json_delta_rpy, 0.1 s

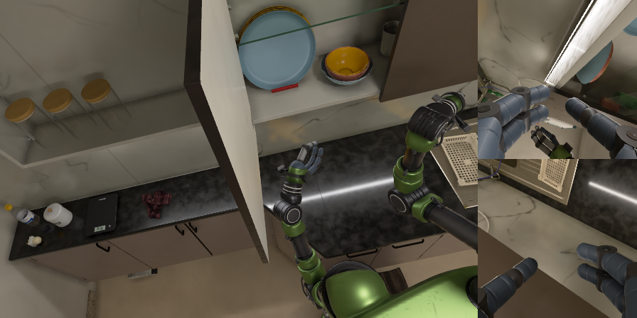R 572 -216 615, 49 -39 -78, -27 79 -56, 39, tips 0 -29 145, 12 28 147, -12 27 146. L 565 183 556, 72 -69 2, 21 25 95, 16, tips 0 17 145, 12 -16 146, -12 -16 147. Base. Camera -32 356 1474, 56 8 -83, -12 -98 -18

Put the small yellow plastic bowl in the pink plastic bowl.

{"done": true}
